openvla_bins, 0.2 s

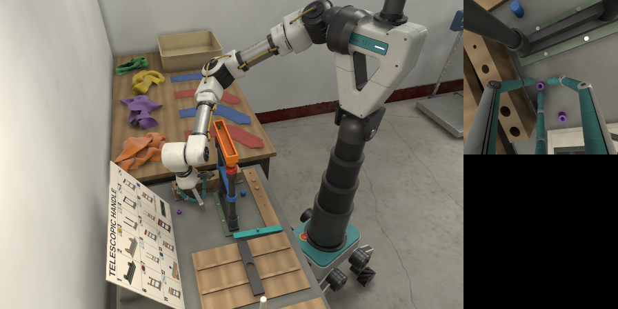R -120 175 1234, 19 60 78, -54 73 -43, 31, tips 0 -22 199, 19 11 199, -19 11 199. Base. Camera 951, -2 -76 -65

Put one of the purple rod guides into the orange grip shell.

128 128 128 127 128 128 45 128 128 128 128 128 128 128 128 128 128 128 128
